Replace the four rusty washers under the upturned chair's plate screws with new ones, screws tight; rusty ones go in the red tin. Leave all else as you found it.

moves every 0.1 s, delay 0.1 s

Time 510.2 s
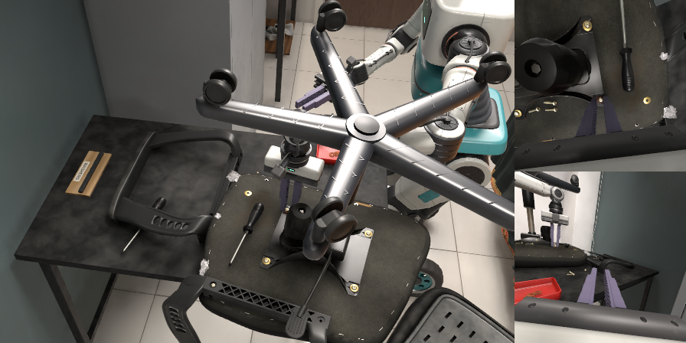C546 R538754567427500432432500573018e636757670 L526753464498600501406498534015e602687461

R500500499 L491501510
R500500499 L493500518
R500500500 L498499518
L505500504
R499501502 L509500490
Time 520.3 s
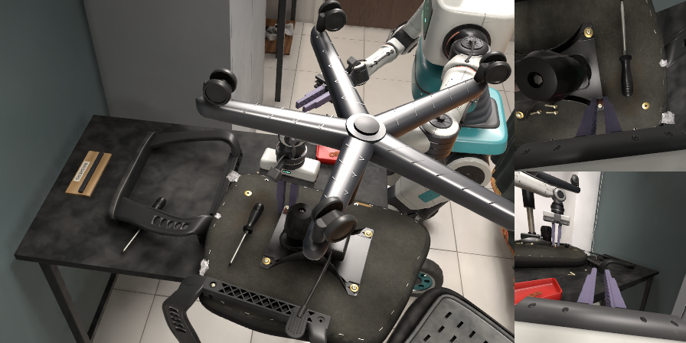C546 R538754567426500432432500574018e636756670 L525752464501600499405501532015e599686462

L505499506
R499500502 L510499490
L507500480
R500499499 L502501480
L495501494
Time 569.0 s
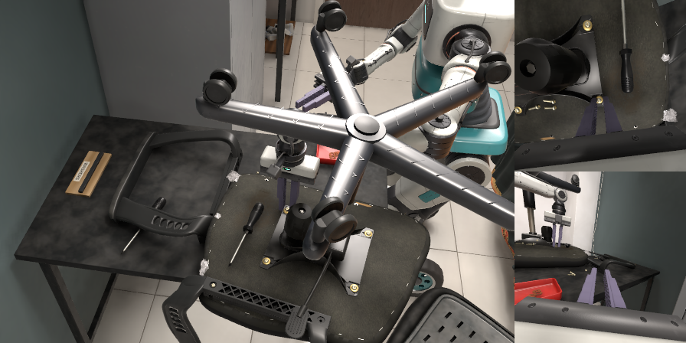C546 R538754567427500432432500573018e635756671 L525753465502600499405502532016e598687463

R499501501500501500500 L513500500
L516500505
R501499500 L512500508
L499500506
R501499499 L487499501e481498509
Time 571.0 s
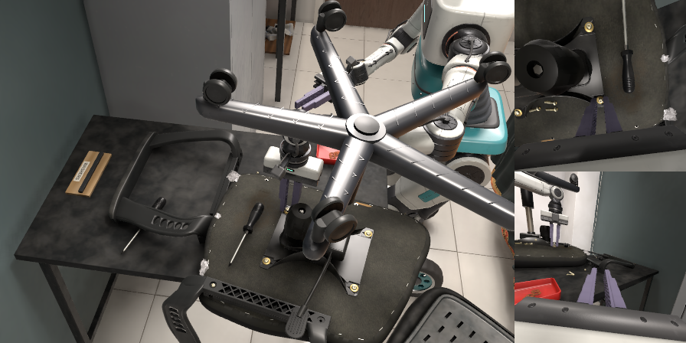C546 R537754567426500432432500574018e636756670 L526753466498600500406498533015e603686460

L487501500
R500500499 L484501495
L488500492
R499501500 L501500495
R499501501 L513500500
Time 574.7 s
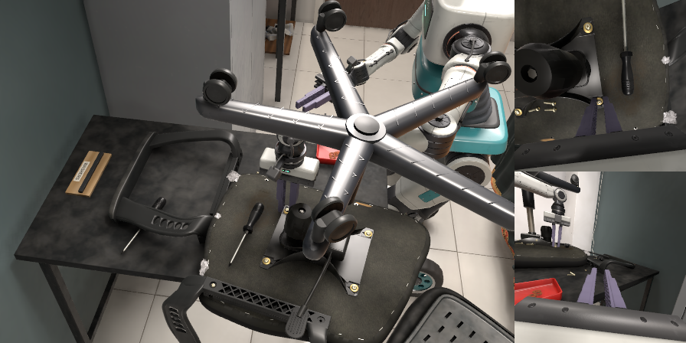C546 R538754567426500432432500574018e636756670 L525753464502600500405501532015e600687462

L517500503
L513500508
R501499501 L500500506
R501499500 L487500501
L484500494
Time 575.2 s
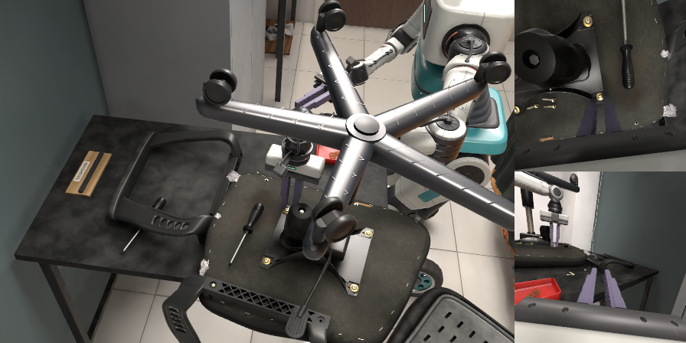C546 R537754567426500432432500574018e636756670 L526753466499600500406499533014e600687462

R499501500 L489500492
L501500494
L514500499
L517500505
L513500508
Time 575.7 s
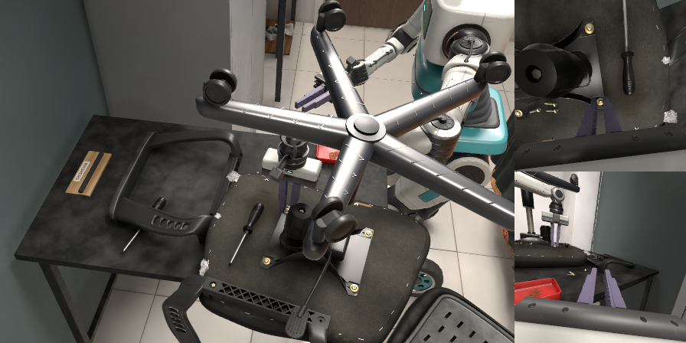C546 R537754567426500432432500574018e636756670 L526753464499600500406499533015e602687461

L500501505
L487501500
R500500499 L484501494
L489500492
R499501500 L502500494
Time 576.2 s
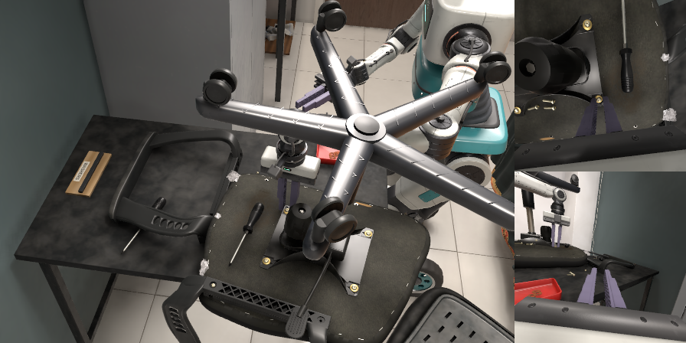C546 R538754567426500432432500574018e636756670 L525753464502600500405502532015e598687463

L514500499
L517500504
L513500507
L500501506
R501499499e500501500 L488501501e479498510
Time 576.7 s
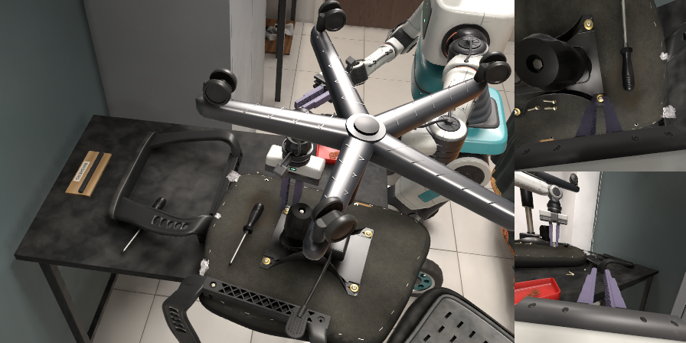C546 R537754567426500432432500574018e636756670 L527753466497600500406497533015e602687461

Re498501502 L484501495
R500500500 L488500491
L502500494
R499501501 L513500499
L509500502
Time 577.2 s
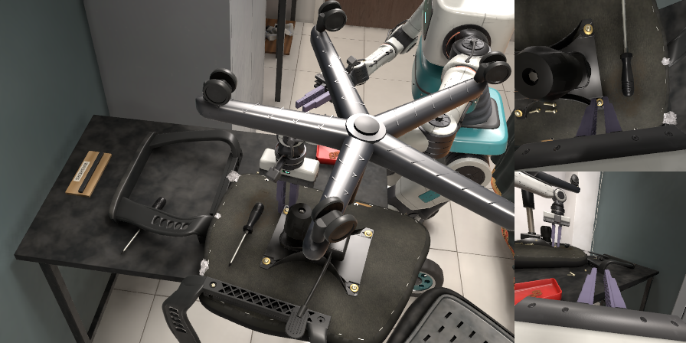C546 R537754567426500432432500574018e635756670 L525753464500600500405500532014e602686461

R500500500 L501500502
L499500501
hold
hold
hold
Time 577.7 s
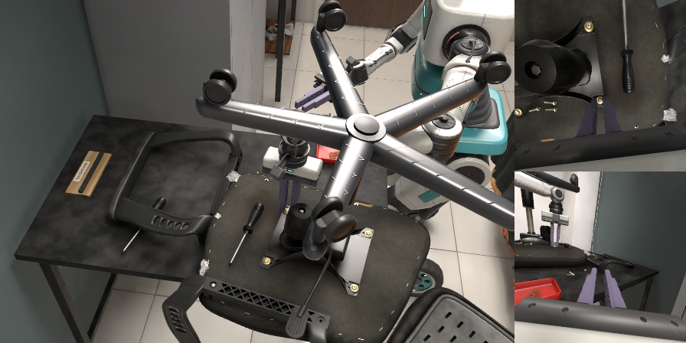C546 R537754567426500432432500574018e635756670 L526753465500600500405500533014e601686461

hold
L499500500
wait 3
L495500504
L491501507
L490501502
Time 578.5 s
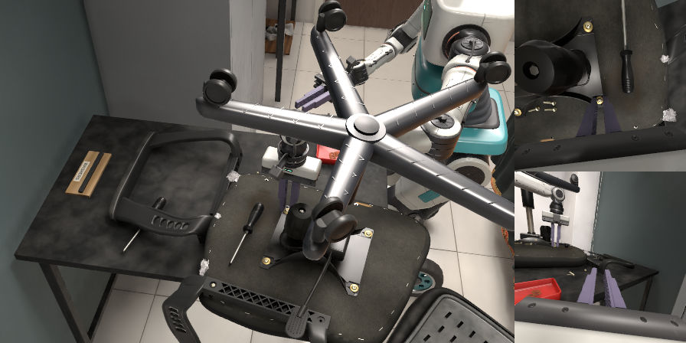C546 R537754567426500432432500574018e635756670 L525753465501600500405501532015e599686462

L491501497
L501501495
L512500498
L515500504
L511503509
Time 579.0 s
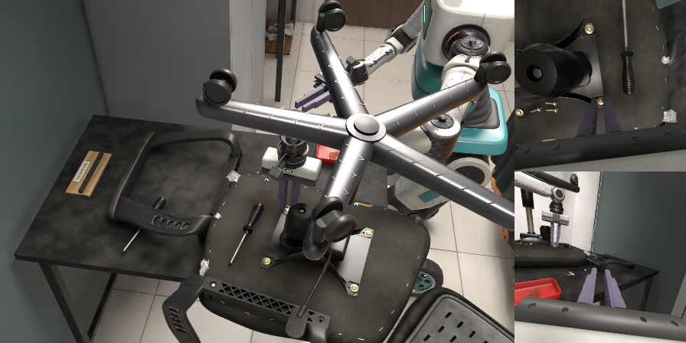C546 R537754567426500432432500574018e635756670 L526752465499600500406499533015e603686460

L497504505
L485505501
L482505496
L489503492
L501502494
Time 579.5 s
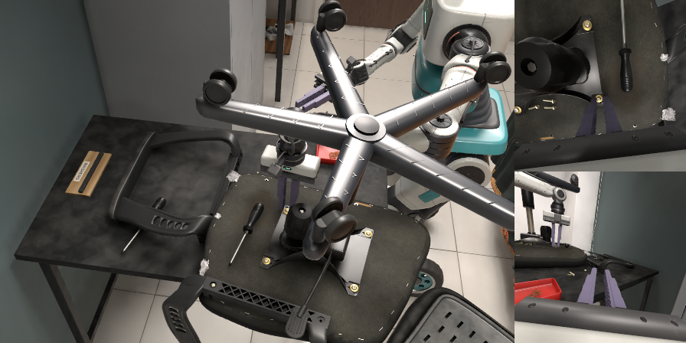C546 R538754567426500432432500574018e635756670 L525753465502600500405502532016e598687463

L512502498
L508502501
L500501503
L498501502
hold
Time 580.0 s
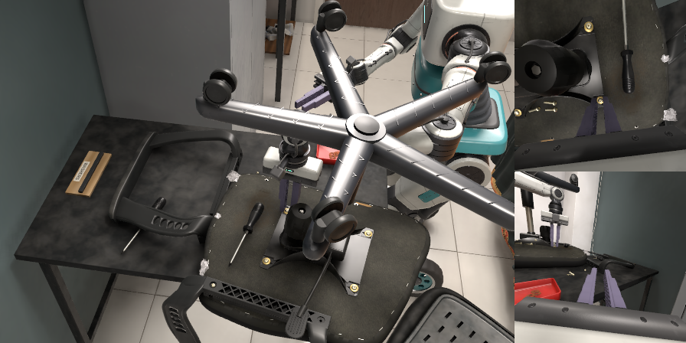C546 R537754567426500432432500574018e635756670 L526753465500600500405500533014e601687461

hold
hold
L500496500500500500536
L500492500
L500489500
L500490500500501500500
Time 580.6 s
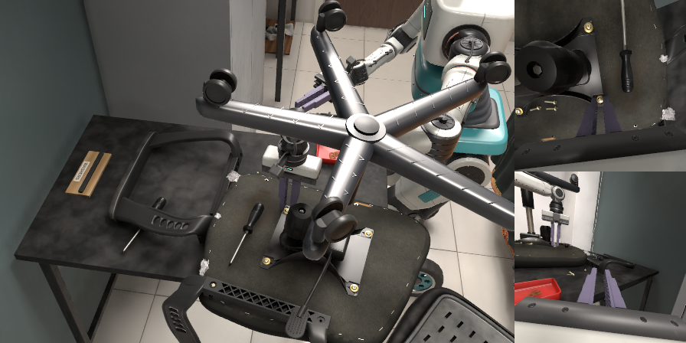C546 R537754567426500432432500574018e635756670 L525752465500600500405500533014e601687461

L500493502499506501500
L500496504498513501500
L500497504497517502500
L499497504497519502500
L499497504496520502500
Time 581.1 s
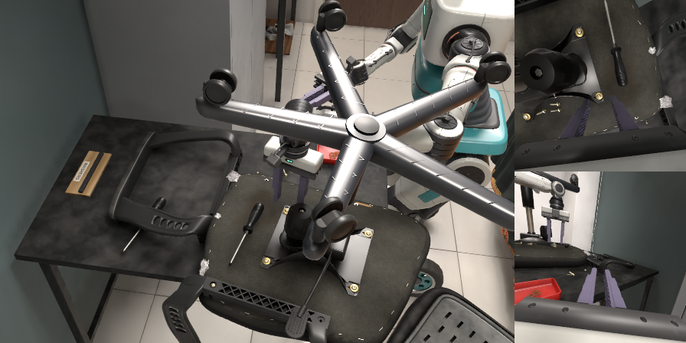C546 R537754567426500432432500574018e635756670 L525748466498600497412499548050e602686461

L498498503496519502500
L498498502496519502500
L498498502495520502500
L497498502495520502500
L497498501495519501500
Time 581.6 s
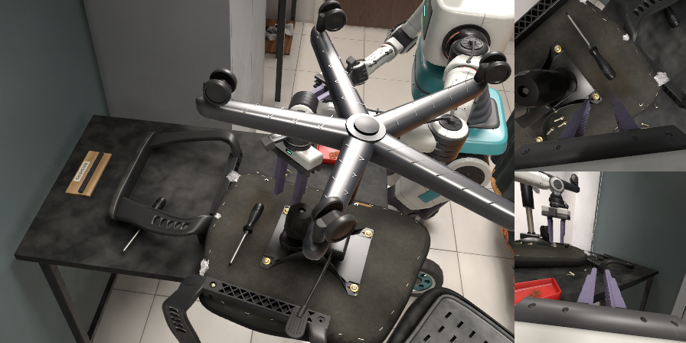C546 R537754567426500432432500574018e635756670 L524746468491599491440502580050e604686460

L497498500495519501500
L497499501495519501500
L497499500494519501500
L497499500494519501500
L497499500494519500500
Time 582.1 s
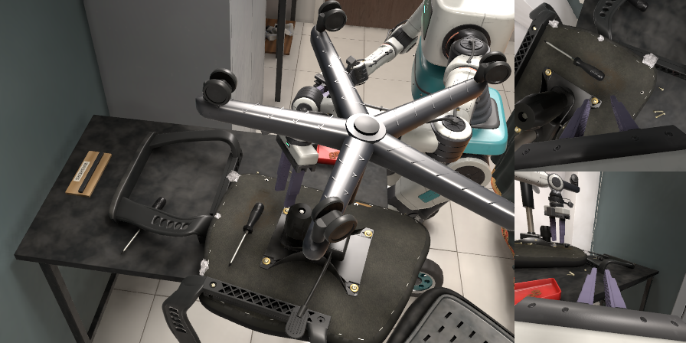C546 R537754567426500432432500574018e635756670 L523746468485598485469510595050e605686459

L496499499494519500500
L496499499494519500500
L497499499494519500500
L497499499494519500500
L496500498493519499500
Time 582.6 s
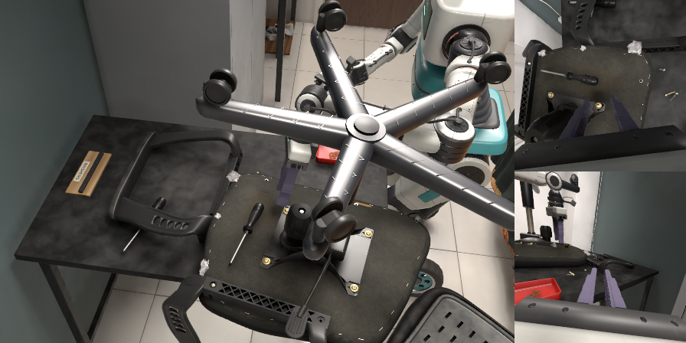C546 R537754567426500432432500574018e635756670 L521745468479596481505521598050e607686459

L496500499493519499500
L497500499493518499500
L497499498493518499500
L496500498493519498500
L496500498492518497500
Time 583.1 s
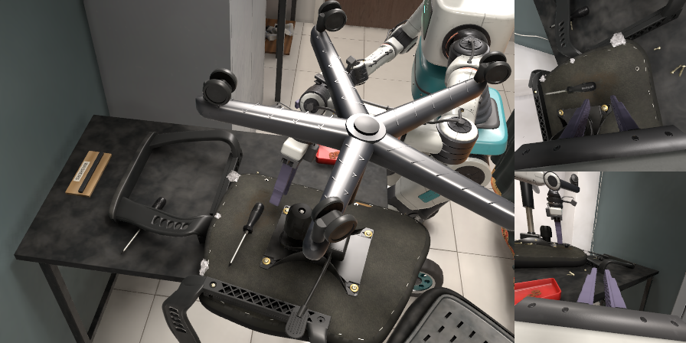C546 R537754567426500432432500574018e635756670 L519745467472593476543534584050e608686458

L497500498492518497500
L497500498492518497500
L497500498492518497500
Re500500501 L496500498492518497500e500496500
L496500497492518496500
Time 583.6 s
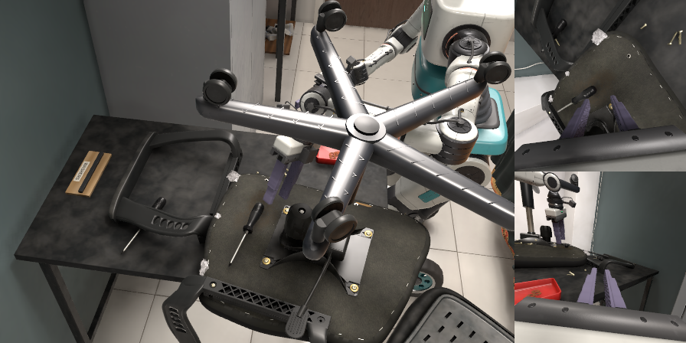C546 R537754567426500432432500574018e635756670 L517745466469591473570541558050e608686458

L496499496492518496500
L496500496491517495500
L495499496491517494500
L494499496491517494500
L494500494491516494500
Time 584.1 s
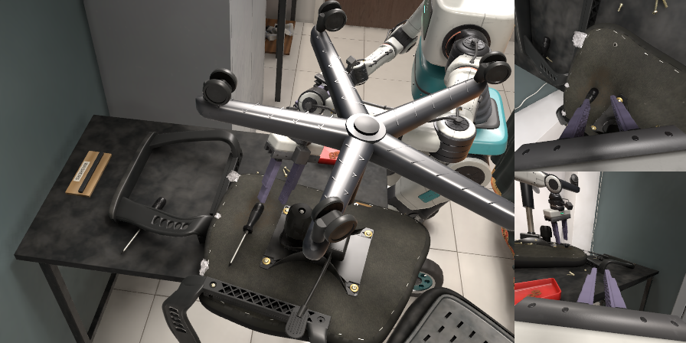C546 R537754567426500432432500574018e635756670 L514745463468589468589540524050e606685459

L494499494490516493500
L493499493489515492500
L492498492489514491500
L490498491490514490500
L489497490489513490500
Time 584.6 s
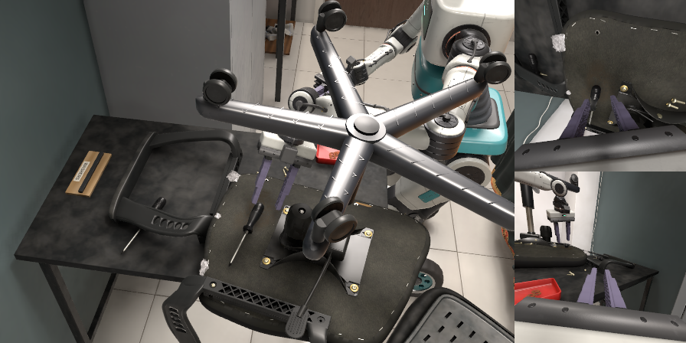C546 R537754567426500432432500574018e635756670 L510744459472587460596526490050e599685462

L488497489488512489500
L487496488489511489500
L488496489491508490500
L492497492493505493500
L495498496496502497500
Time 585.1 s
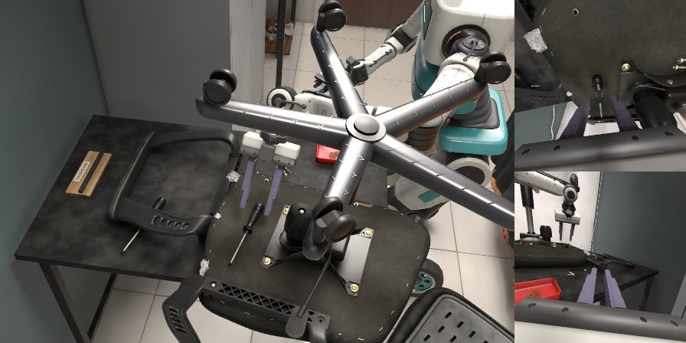C546 R537754567426500432432500574018e635756670 L504742453481584449595503468050e589685468

hold
hold
L500500500500500500500
hold
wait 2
Re500500500 Le501510500
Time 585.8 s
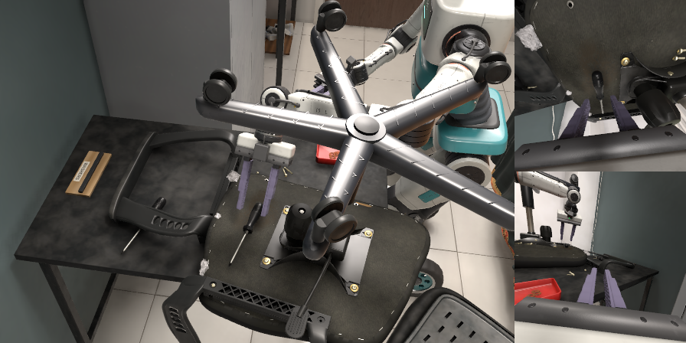C546 R537754567426500432432500574018e635756670 L503742453482583447594500467050e588685469

Le500517501
Le500515501
Le501514501
Le499513502
Le499515503
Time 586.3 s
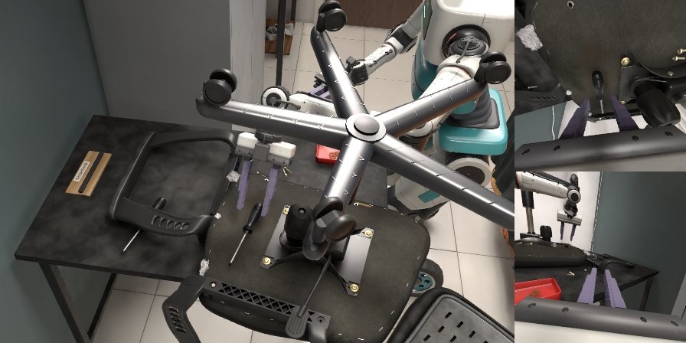C546 R537754567426500432432500574018e635756670 L503742453482583448594500467050e588693470

Le500516503
Le499516504
Le499517505
Le498517506
Le498517507
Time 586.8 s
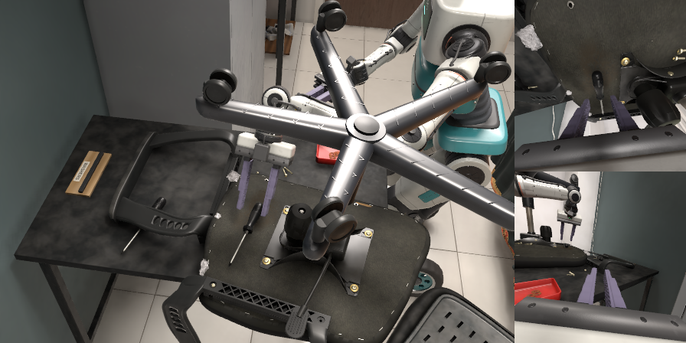C546 R537754567426500432432500574018e635756670 L503742453481583448594500467050e587702472

Le498518508
Le497519510
Le496518511
Le496519513
Le496519514
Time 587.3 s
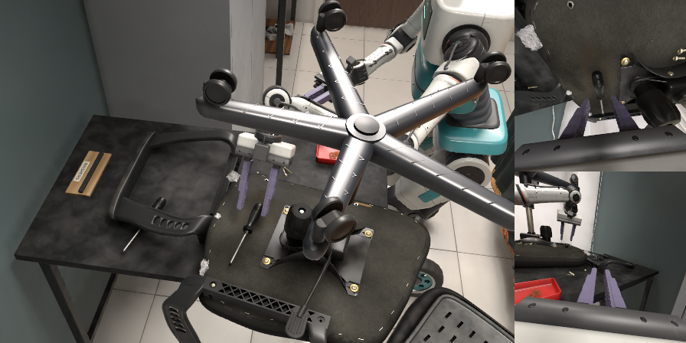C546 R537754567426500432432500574018e635756670 L503742453481583448594500467050e586710476

Le496516513
hold
L500500500
hold
hold
L498506496503501499486
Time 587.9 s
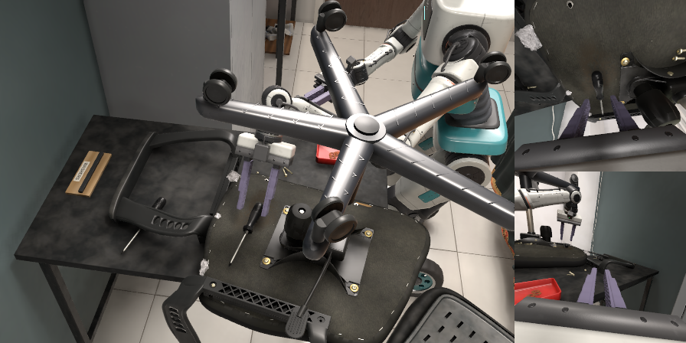C546 R537754567426500432432500574018e635756670 L503742453482583447594500467050e584716481

L497513492507502497500
L496518489510502496500
L496520489511502496500
L497519492509502497500
L498516495505501498500
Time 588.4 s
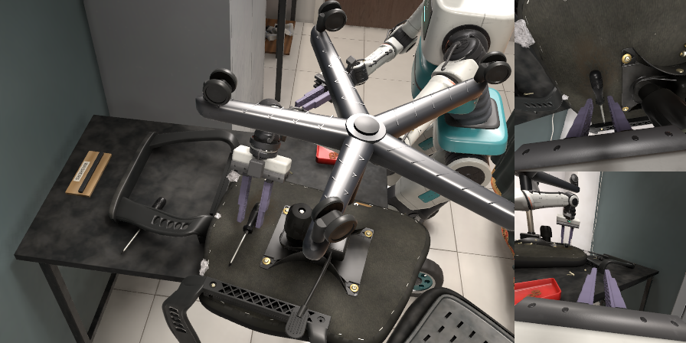C546 R537754567426500432432500574018e635756670 L502750448486591461593500464036e582713482

L499509497502500499500
hold
hold
L499501499500500500464
hold
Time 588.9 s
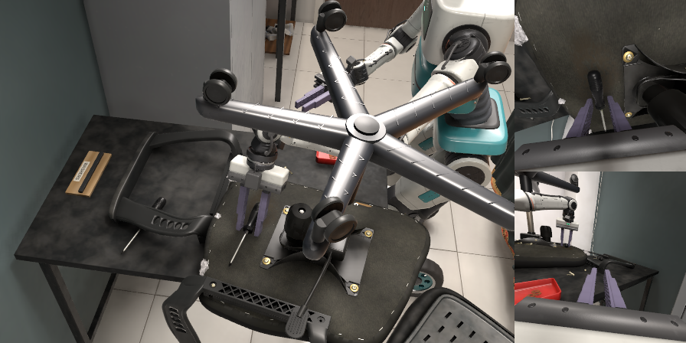C546 R537754567426500432432500574018e635756670 L501753447487593465593500464036e581713482

hold
hold
hold
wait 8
L501499500
L501497500
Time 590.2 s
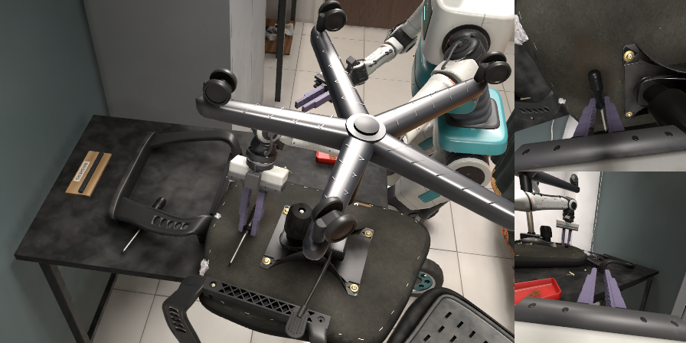C546 R537754567426500432432500574018e635756670 L501753447487593465593500464021e581713482

L500493500
L499489501500499501500
L499490503502494504500
L499492505504487507500
L499492508504483509500
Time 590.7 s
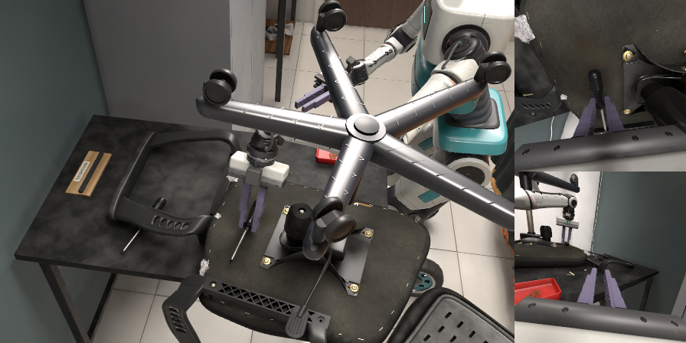C546 R537754567426500432432500574018e635756670 L501750447486593465595503467021e581712482

L497491509504481511500
L497491509505481512500
L496490509505481513500
L495490508504482514500e503512505
L495490508504482514500
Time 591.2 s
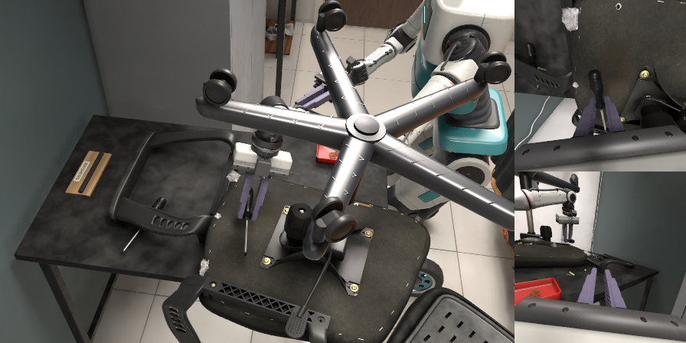C546 R537754567426500432432500574018e635756670 L500745452477592467597525503021e582716483

L496490508504482515500
L496489508504483515500
L496489506504483515500
L497489506504483515500
L498489507504483516500
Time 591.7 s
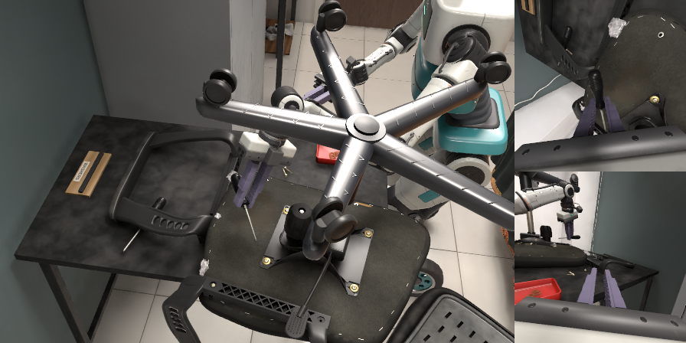C546 R537754567426500432432500574018e635756670 L497738456462585463576552539021e585724486

L499488507504483516500
L500489506504483516500
L501489505505484516500
L502489505505484516500
L504489505505483515500
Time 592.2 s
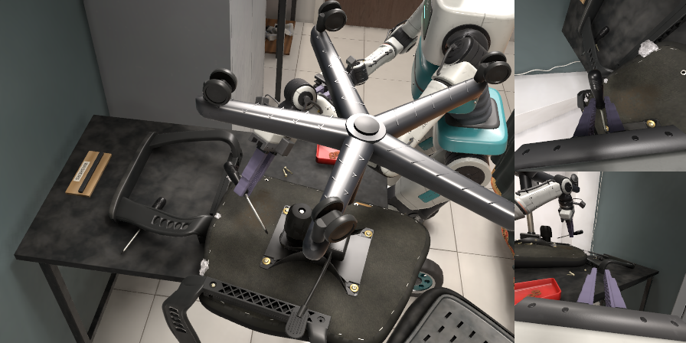C546 R537754567426500432432500574018e635756670 L497732460450574455541566563021e587732492

L505489505505483515500
L506489504506483516500
L507490504506484516500e502514517
L509490503505484515500
L510491503505483515500
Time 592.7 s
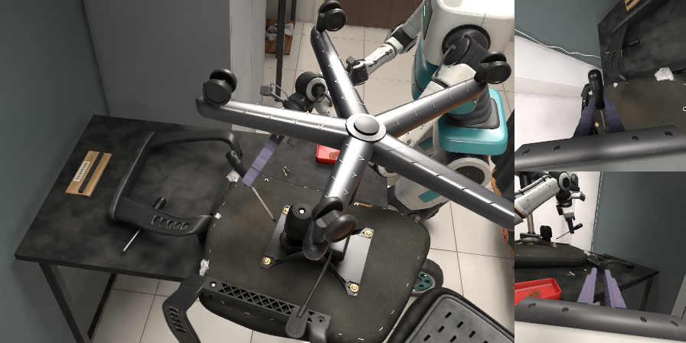C546 R537754567426500432432500574018e635756670 L500727462445564446502565576021e588738498

L512491503505483515500
L513492503505483515500
L514493503506483516500
L515494503505483516500
L517495502505483515500
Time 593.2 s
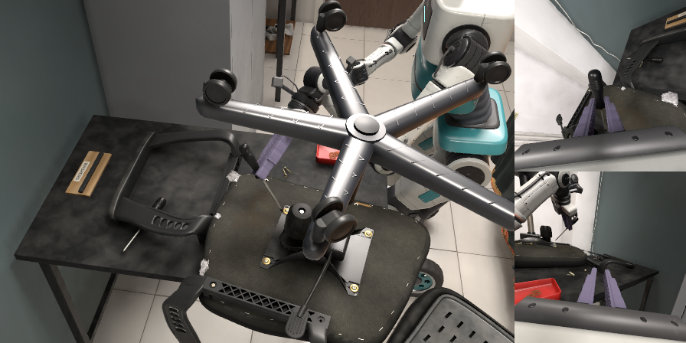C546 R537754567426500432432500574018e635756670 L507722464448553433455550574021e590745509

L517496502505483515500
L518497502504483516500
L519499503504483516500
L520500503504484516500
L520502503503484517500
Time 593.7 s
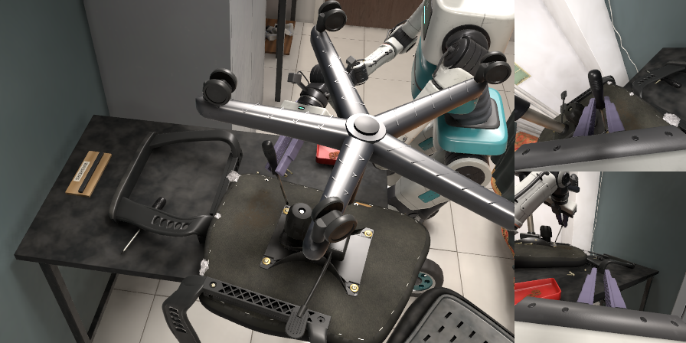C546 R537754567426500432432500574018e635756670 L518720465456544422422525557021e594750518

L519504502503485517500
L515504501502488514500
L511503501502491510500
L506502501
L502501500500499501500
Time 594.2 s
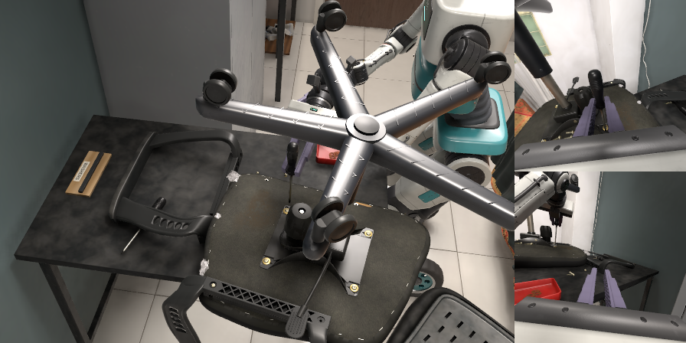C546 R537754567426500432432500574018e635756670 L526722466464538414408501539021e599754524

hold
hold
L498499496
L497499492
L497501492
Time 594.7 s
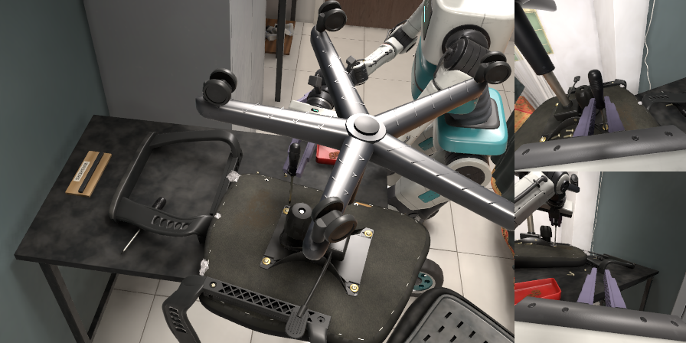C546 R537754567426500432432500574018e635756670 L526722465464537414408501538021e598754523

L497502494
L498502496
L498502496
L498503496
L499503496
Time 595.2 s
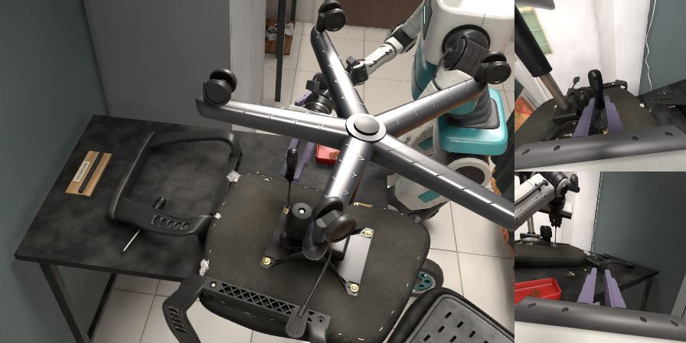C546 R537754567426500432432500574018e635756670 L524723462464537414408501539021e599754523

L500503498
L500504500
L500504501
hold
hold
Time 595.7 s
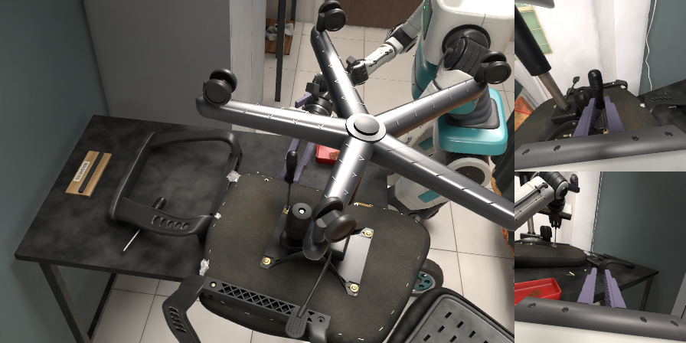C546 R537754567426500432432500574018e635756670 L524724462464537414408500538021e599754522

L499504500501500499500
L499508500502500499500
L500511500503501499500
L499512500503507499500
L498512501502514498500
L498512501502516498500
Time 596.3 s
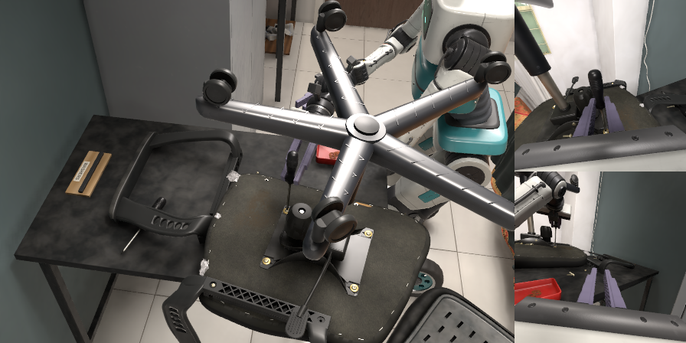C546 R537754567426500432432500574018e635756670 L524724462458537417411499545021e604756521

L498512501502516497500
L497512501502517497500
L498512501502517497500
L498512501502516497500
L498512501502516496500
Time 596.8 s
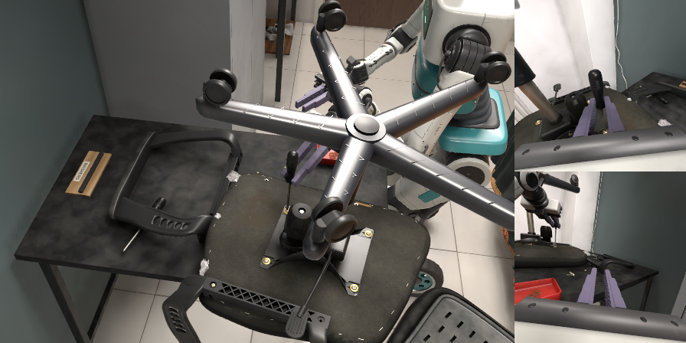C546 R537754567426500432432500574018e635756670 L524724462434537434429499571021e615759514

L498512501501517496500
L499513501501517497500
L499513500501516496500
L498513500501515496500
L499513500501513496500
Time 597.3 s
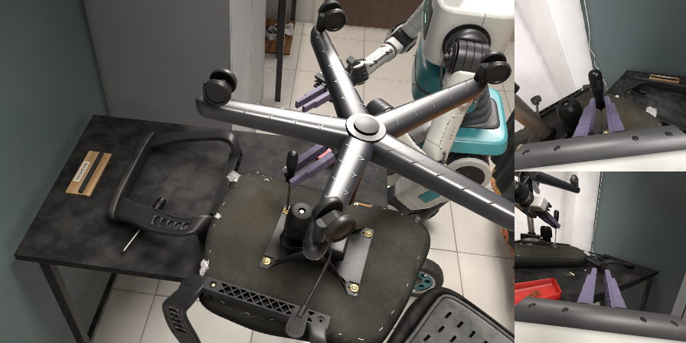C546 R537754567426500432432500574018e635756670 L523724463418536456452500588021e624758506

L499513500501510496500
L499513500500509496500
L499513500500508496500
L499513499501505496500
hold
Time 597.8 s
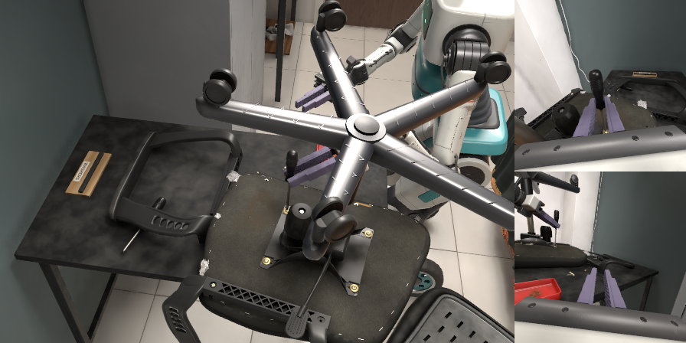C546 R537754567426500432432500574018e635756670 L523724463411537474472500596021e630756498

hold
hold
L499512499501502496500
L499512499501505496500
L500512499501506497500
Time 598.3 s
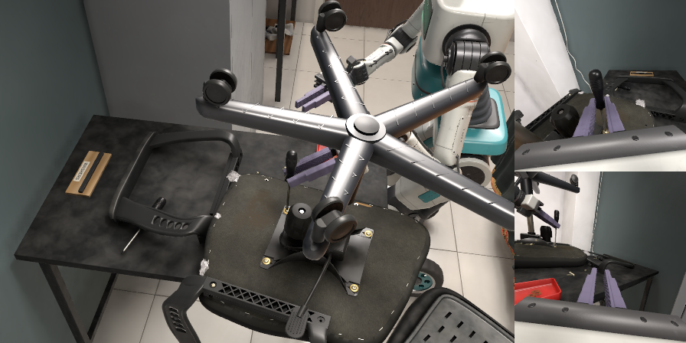C546 R537754567426500432432500574018e635756670 L523724463410537478476500597021e630755497

L500512500500505497500
L500512500500503496500
L499512499
hold
hold
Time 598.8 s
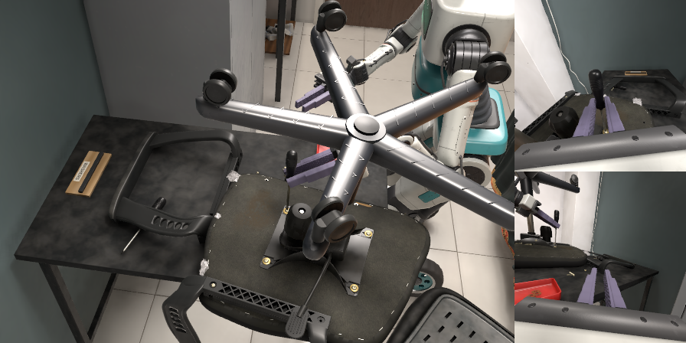C546 R537754567426500432432500574018e635756670 L523724463409537482481500598021e631755495

L500512499500501497500
L500513499500504497500
L500513499501505496500
L499514499501506496500
L499514499500504496500
L499514499500502496500
